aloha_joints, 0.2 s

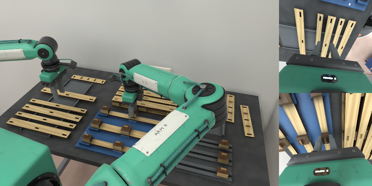R joints 99 25 -106 88 -81 78 -35, 634 -94 52, 0 0 -100, 99 10 0, 24. L joints 98 47 -91 111 96 -92 -20, 542 206 128, 0 0 -100, -99 -11 0, 34. Torso joints 548. Base. Camera -53 -440 731, 73 33 -60, 40 -91 -1
[1.708, 0.820, -1.596, 1.932, 1.679, -1.601, -0.347, 0.31, 1.730, 0.440, -1.856, 1.540, -1.418, 1.359, -0.613, 0.22, 0.548, 0.000, 0.000, 0.000]

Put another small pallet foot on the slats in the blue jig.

[1.708, 0.821, -1.596, 1.933, 1.679, -1.601, -0.347, 0.31, 1.724, 0.438, -1.857, 1.539, -1.423, 1.351, -0.611, 0.00, 0.548, 0.000, 0.000, 0.001]
